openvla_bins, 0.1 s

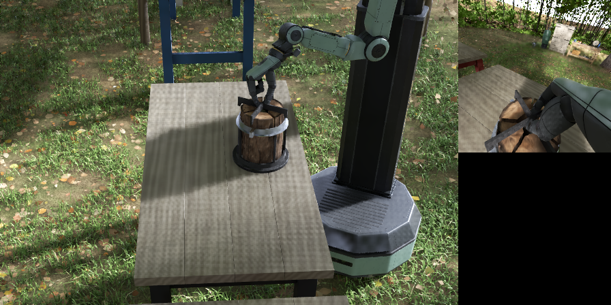R 115 -176 2242, 7 97 24, -98 11 -18, 1, tips 20 41 148, 23 69 150, 8 54 76, -13 52 67. Base. Camera 1412, 0 -81 -59

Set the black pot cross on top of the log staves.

128 128 128 128 128 128 9 128 127 128 128 129 128 128 128 128 128 128 128 128 128 128
